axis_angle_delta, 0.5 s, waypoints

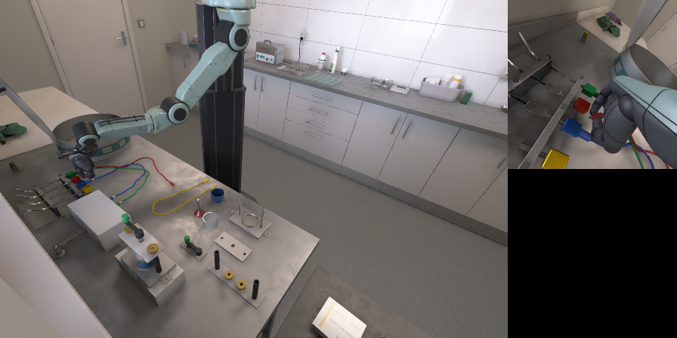R 225 -687 36, 14 0 -99, -85 -50 -12, 0, tips 12 45 126, 25 65 130, 8 54 76, -13 51 67. Base. Camera 1231 -344 745, -74 32 -59, 35 94 7

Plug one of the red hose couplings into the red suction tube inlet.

position: -1.6 2.1 1.9; rotation: -0.73 -0.54 -0.41 7.0; gripper: 0.0; thumb: 1.6 2.7 -1.7; index: 0.6 -2.5 -2.0; middle: 0.0 0.0 0.1; ring: 0.0 -0.1 0.1
base: 0.0 0.0 0.0
